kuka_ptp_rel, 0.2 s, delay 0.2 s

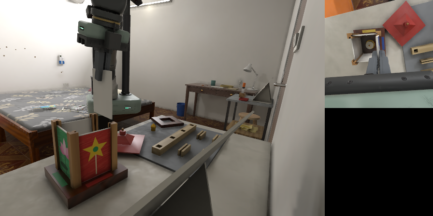R joints 2 49 -12 44 2 99 -34, 660 -96 281, -21 -9 -97, -40 92 1, 3. Torso joints 463. Base. Camera 1138 -149 320, -87 44 -25, 43 90 7

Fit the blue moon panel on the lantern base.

PTP_REL {A1 -0.05, A2 -0.04, A3 -0.01, A4 0.81, A5 0.05, A6 -0.72, A7 0.27}
GRIP(0.3)
